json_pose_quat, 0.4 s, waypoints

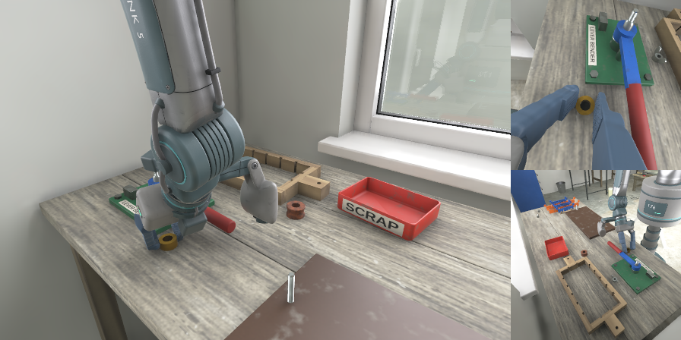R 578 27 20, 34 50 -80, 82 -57 0, 29. Camera 226 -277 333, 84 36 -42, 38 -92 -3
{"arm": {"position": [0.578, 0.027, 0.020], "rotation": [0.150, -0.839, -0.440, -0.282], "gripper": 0.029}}

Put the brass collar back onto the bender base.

{"arm": {"position": [0.578, 0.027, 0.022], "rotation": [0.150, -0.839, -0.440, -0.281], "gripper": 0.000}}
